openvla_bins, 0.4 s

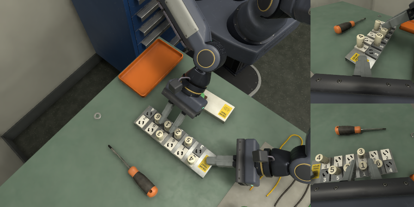R 36 58 709, -43 77 47, -72 -61 33, 30. L 156 159 688, -83 10 54, 16 -90 41, 0. Camera 737, -7 -42 -91

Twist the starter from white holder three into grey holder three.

124 127 119 128 126 123 62 128 128 128 128 128 128 0
